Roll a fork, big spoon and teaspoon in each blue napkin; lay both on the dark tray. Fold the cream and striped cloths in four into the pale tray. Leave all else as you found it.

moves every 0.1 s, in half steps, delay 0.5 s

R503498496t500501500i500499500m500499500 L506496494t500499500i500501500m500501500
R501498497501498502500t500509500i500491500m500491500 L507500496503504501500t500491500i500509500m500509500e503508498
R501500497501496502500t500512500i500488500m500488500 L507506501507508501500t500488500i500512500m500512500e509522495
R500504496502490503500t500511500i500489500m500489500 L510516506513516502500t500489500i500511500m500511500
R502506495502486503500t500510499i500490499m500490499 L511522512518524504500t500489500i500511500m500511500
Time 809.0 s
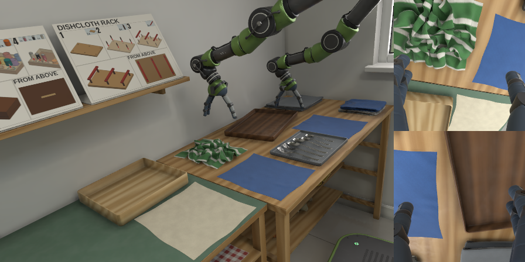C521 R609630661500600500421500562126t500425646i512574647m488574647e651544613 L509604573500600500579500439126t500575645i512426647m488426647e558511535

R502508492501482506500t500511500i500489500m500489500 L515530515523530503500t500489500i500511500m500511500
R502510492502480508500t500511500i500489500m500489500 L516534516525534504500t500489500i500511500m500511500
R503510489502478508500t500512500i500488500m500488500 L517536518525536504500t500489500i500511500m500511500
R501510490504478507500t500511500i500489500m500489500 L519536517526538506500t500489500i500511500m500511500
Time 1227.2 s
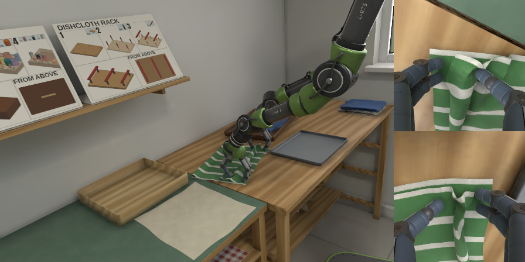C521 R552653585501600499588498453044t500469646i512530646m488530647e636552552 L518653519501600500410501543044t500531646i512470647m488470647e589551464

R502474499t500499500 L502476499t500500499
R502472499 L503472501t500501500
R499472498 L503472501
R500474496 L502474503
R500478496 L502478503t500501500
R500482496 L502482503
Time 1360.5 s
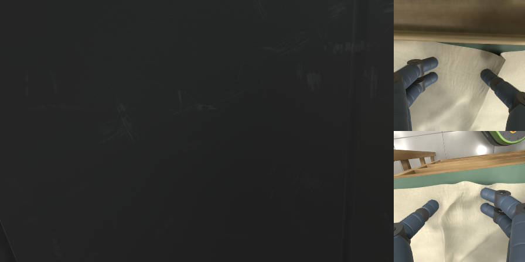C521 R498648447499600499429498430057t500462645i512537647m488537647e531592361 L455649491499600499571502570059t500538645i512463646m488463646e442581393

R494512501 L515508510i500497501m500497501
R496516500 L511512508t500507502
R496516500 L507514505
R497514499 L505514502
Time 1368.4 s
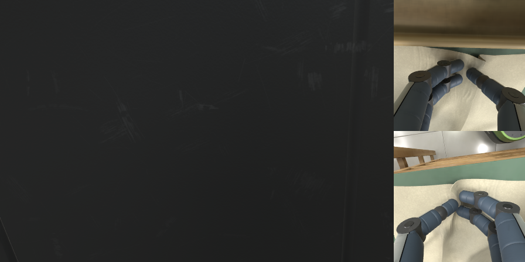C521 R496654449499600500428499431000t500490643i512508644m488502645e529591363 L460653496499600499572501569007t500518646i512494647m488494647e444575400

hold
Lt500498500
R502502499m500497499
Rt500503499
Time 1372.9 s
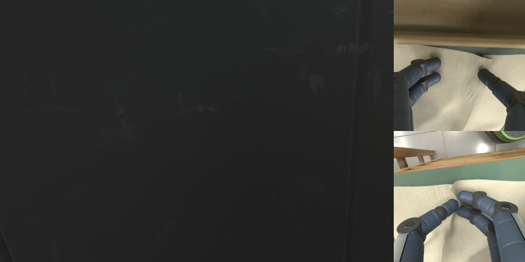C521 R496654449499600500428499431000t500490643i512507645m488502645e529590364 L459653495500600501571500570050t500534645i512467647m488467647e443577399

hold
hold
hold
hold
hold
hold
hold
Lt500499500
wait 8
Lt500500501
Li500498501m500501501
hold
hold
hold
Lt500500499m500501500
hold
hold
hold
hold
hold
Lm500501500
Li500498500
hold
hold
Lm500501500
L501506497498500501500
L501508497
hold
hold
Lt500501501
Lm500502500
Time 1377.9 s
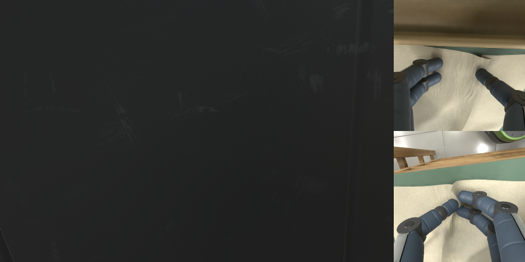C521 R496654449499600500428499431000t500490643i512507645m488502645e529590364 L460653495500600500571500570045t500531646i512470647m488468647e443576399

Lt500495499i500504499m500504499
L500508496t500489497i500509497m500509498
Lt500483495i500514496m500513497
Lt500484496i500514497m500511498
L500506496t500488497i500510498m500510498
Lt500492499i500507499m500511499
Lt500494499i500506499m500512498
L503506498t500495499i500506499m500511498
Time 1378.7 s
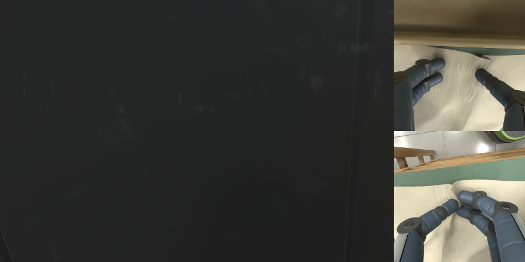C521 R496654449499600500428499431000t500490643i512507645m488502645e529590364 L460654495499600500571500570040t500529645i512474646m488472646e443576399

Lt500496499i500505499m500511498
L502506499t500496500i500505500m500509499
Lt500497500m500508499
L502506499t500497500i500504500m500508499
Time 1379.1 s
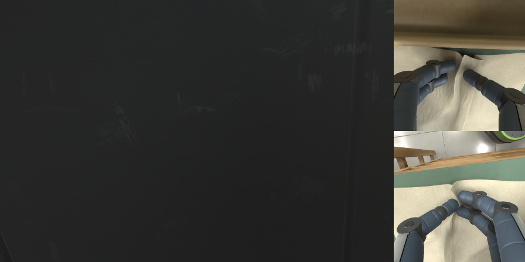C521 R496654449499600500428499431000t500490643i512507645m488502645e529590364 L459654495499600500571501570013t500513641i512488643m488478644e443576399

Lt500496499i500505499m500509499
hold
Lt500495498i500506498m500506499
Li500507498m500506498
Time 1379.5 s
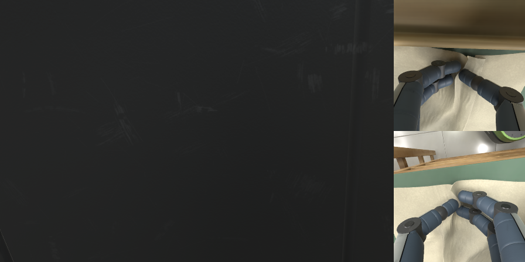C521 R496654449499600500428499431000t500490643i512507645m488502645e529590364 L459654495499600500571501570001t500507640i512494642m488485643e443576399

Lt500495498
Lm500505499
hold
Lt500494498i500508498
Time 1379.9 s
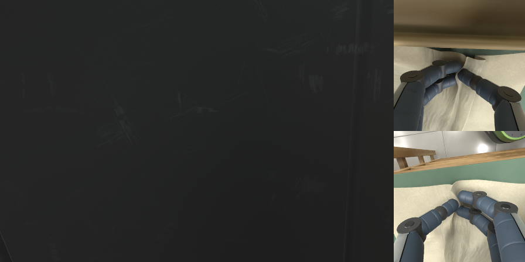C521 R496654449499600500428499431000t500490643i512507645m488502645e529590364 L459654495499600500571501570000t500506641i512494644m488490644e443576400

L501508497m500505499
hold
R502496499 L501504497
R502490499 L501496497500502500500t500493497i500509497m500506498
R502480499 L501486497
R502472499 L501476497
R503464498 L501464497i500509497
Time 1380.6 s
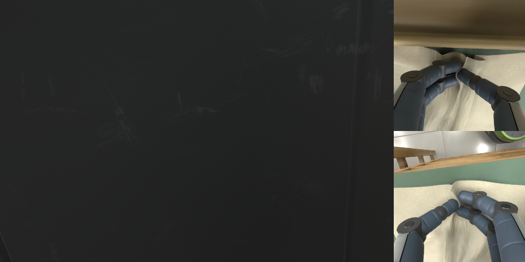C521 R496654449499600500428499431000t500490643i512507645m488502645e529590364 L459654495499600500571500570000t500506641i512494644m488492644e443576399

R503460498 L501458497
R506456499 L503454496m500505498
R507456501 L503454498t500492497
R510456501 L503456498
R511456503499498498500 L503456498i500509496m500505498
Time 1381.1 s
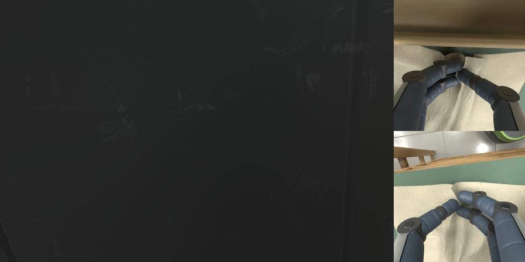C521 R496652449499600500428499431000t500490643i512507645m488502645e529591363 L459653495499600500572501570000t500506642i512495644m488494644e443577398

R511456503 L503456498
R511456503 L505456497t500492496i500510496m500506498
R510456501 L505456497
R512458500 L506456499t500491496
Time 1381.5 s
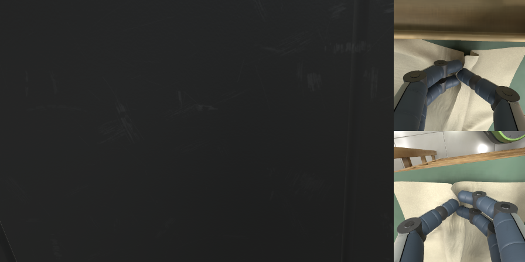C521 R497646449499600500428499431000t500490643i512507645m488502645e529591363 L460646495500600500572500570000t500506642i512495645m488494644e443578397

R513458502m500496499 L504456500
R513458502 L504456500
R512456505t500503499 L506456499m500506497
R511456503 L506456499
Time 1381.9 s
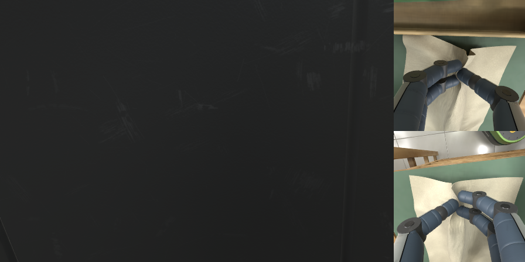C521 R498639450500600500429500430000t500490643i512507645m488502645e530591364 L460640495499600500572500569000t500506642i512495645m488494644e443579396

R512456505t500504499i500498500 L508456498
R514458504 L506456499499500498500
R514458504 L509456500
R514458504i500498499m500495498 L507458501
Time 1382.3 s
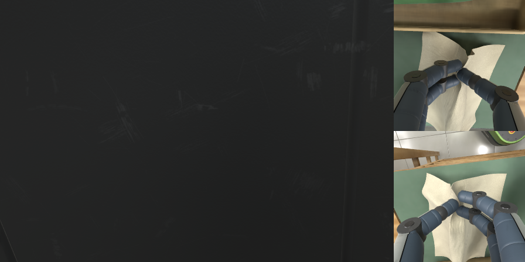C521 R500632451500600499429500430000t500490643i512507645m488502645e530590364 L461633495499600500572500570000t500506642i512495645m488494644e444579396

R514460504t500505498 L509460500
R514462504 L508462498
R513468502 L508466498
R510472501 L506472499
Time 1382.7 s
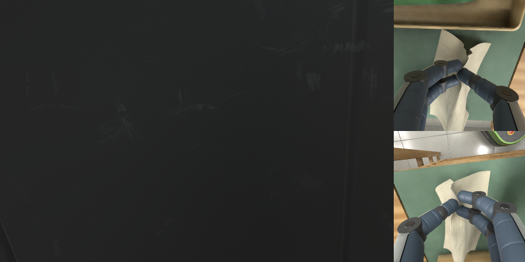C521 R501625452500600500429500430000t500490644i512506645m488502646e530590366 L461626495500600500572500570000t500506642i512495645m488494644e444578397

R507482501 L504482500
L502490499
hold
hold
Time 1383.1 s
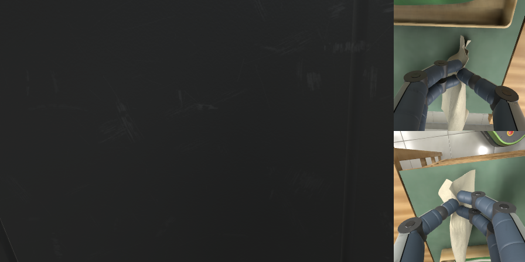C521 R503619453500600499429500430000t500490644i512506645m488502646e530589368 L463620496500600500572500569000t500506642i512495645m488494644e444577398

hold
hold
hold
hold
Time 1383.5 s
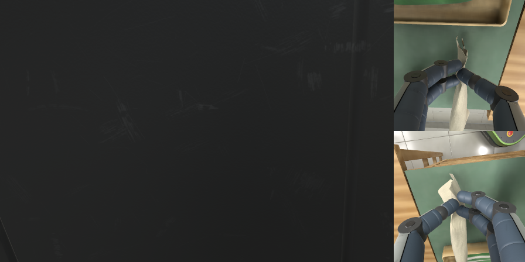C521 R505616453500600499429500430000t500490644i512506645m488502646e530588369 L463617496500600500572500569000t500506642i512495645m488494644e445577399

hold
hold
hold
hold
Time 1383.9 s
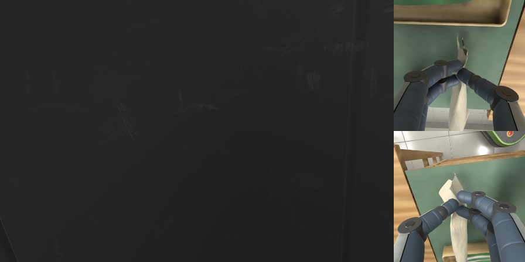C521 R505616453500600499429500430000t500490644i512506645m488502646e530588369 L463616496500600500572500569000t500506642i512495645m488494644e445577399

hold
hold
hold
hold
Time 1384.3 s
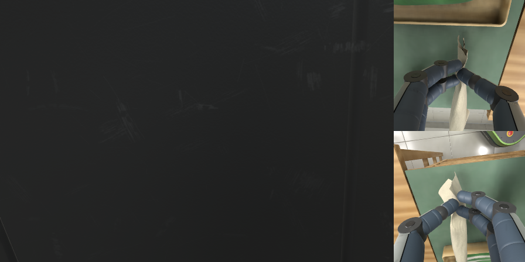C521 R505616453500600499429500430000t500490644i512506645m488502646e530588369 L463616496500600500572500569000t500506642i512495645m488494644e445577399

hold
R497500495 L497500495
R492504490 L491502491
R487508484503502501500 L485508485501500502500
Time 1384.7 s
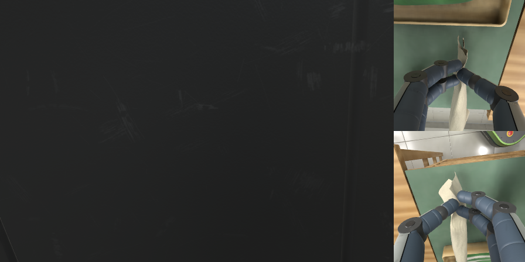C521 R505616453500600499429500430000t500490644i512506645m488502646e530588369 L463616496500600500572500569000t500506642i512495645m488494644e445577399

R482512480 L478510480
R477514476 L476514477
R474516473 L472516474
R473518472 L472516474
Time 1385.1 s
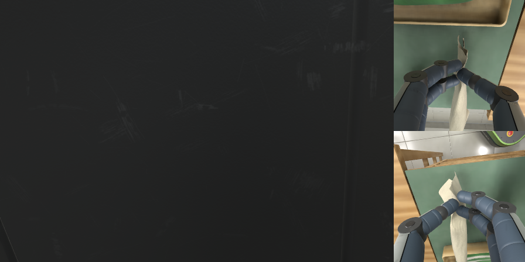C521 R505616453500600499429500430000t500490644i512506645m488502646e530588369 L463617496500600500572500569000t500506642i512495645m488494644e445577399

R473518472 L471520473
R475520472 L472518474
R475520472 L473520472502500499500
R476522474502500499500 L472520474
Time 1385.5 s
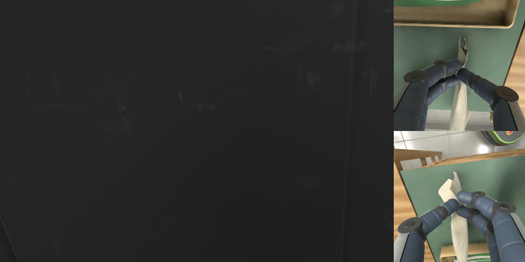C521 R502617451500600501428500431000t500490644i512506645m488502646e529589367 L460618493500600500572500569000t500506642i512495645m488494644e443579396

R476522474 L472522474
R477524476 L475524475502500499500
R480526477502500499500 L475524475
R481528478501500497500 L476526474503500496500
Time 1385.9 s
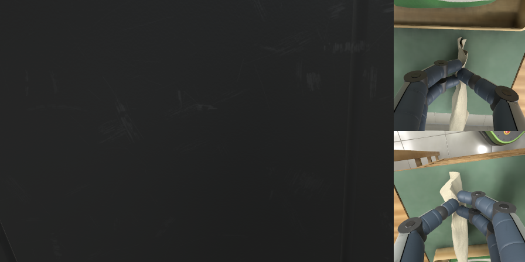C521 R497620447500600501428500431000t500490644i512506645m488502646e528590364 L456621490500600500572500569000t500506642i512495645m488494644e441582392

R483528478 L477526476
R484530479501500497500 L477528476
R484530479503500498500 L478526478502498499500
R484530479 L477528476502500499500
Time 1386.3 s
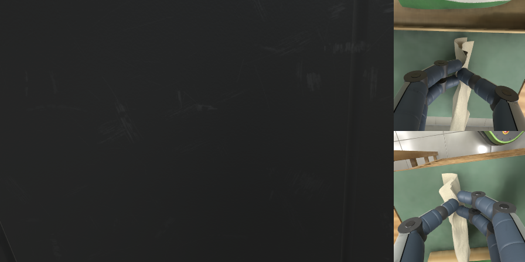C521 R493624443501600501428501431000t500490644i512506645m488502646e528591361 L451625486500600501572499569000t500506642i512495645m488494644e440585388

R482530480503500498500 L477528476503500498500
R482528480503500498500 L477528476503500498500
R482530480503500496500 L477528476503500498500
R484530479503500496500 L478528478503500496500
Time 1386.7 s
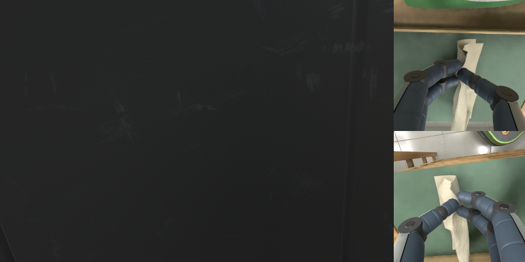C521 R490629440502600502428503431000t500490644i512506645m488502646e528592359 L447630482502600502572497569000t500506642i512495645m488494644e438588383

R484530479503500496500 L480528477503500496500
R484530479503500498500 L478528478504500495500
R482530480505500497500 L477528476
R482530480 L477528476505500497500
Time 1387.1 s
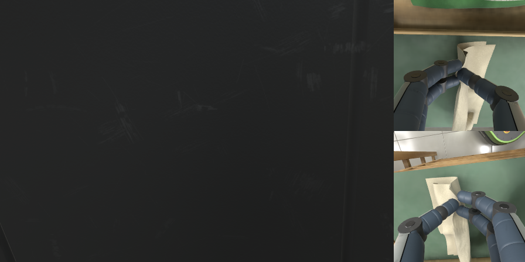C521 R487634437503600504428505431000t500490644i512506645m488502646e527592357 L444634478503600503572496569000t500506642i512495645m488494644e437590378

R482532480504500495500 L478528478505500497500
R484530479504500495500 L480528477504500495500
R484528479504500495500 L482526480504500495500
R486522483504500495500 L483522482504500495500
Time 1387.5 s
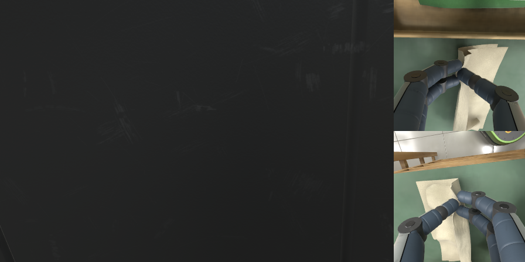C521 R484639434505600505428507431000t500490644i512506645m488502646e527593355 L440639475505600505572493569000t500506642i512495645m488494644e436592374

R489518485504500495500 L488516486
L492508490503500498500
hold
hold
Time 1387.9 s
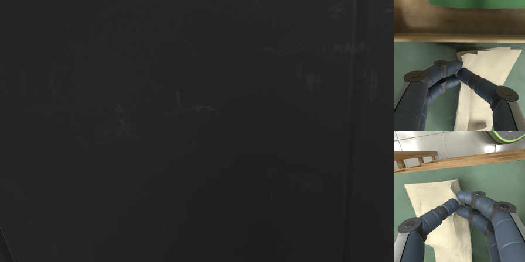C521 R481644431507599508429511431000t500490644i512506645m488502646e526593354 L436644472507599508572490569000t500506642i512495645m488494644e435594370

hold
hold
hold
R500502496502500499500 L501500497501500497500
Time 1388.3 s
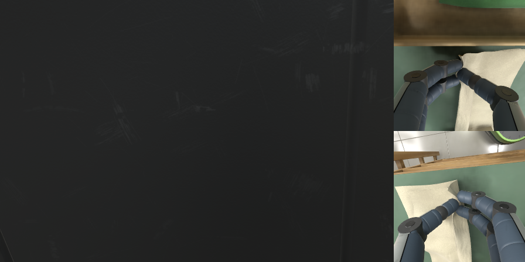C521 R479647429510599510429514431000t500490644i512506645m488502646e525593353 L434647469509599509571487569000t500506642i512495645m488494644e434594367

R499504494503500498500 L500502496503500496500
R498508492504500495500 L499506494506498494500
R497508490505500493500 L497508495507498492500
R496510489507500492500 L496510493509498491500
R493510488509500491500 L496510493510500490500
R492512486510500490500 L495510491510500490500
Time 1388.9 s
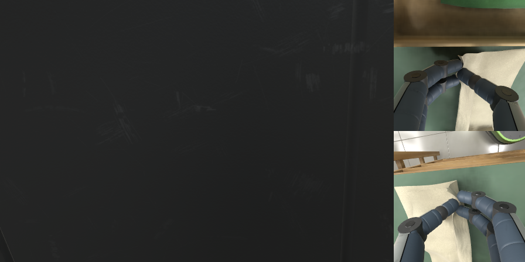C521 R479648429510599510429514431000t500490644i512506645m488502646e525593353 L434647469510599510571486569000t500506642i512495645m488494644e434595367

R492510486510500490500 L495510491510500490500
R494510490509500491500 L496510493509500491500
R495508491507500492500 L497508495507500492500
L498504497
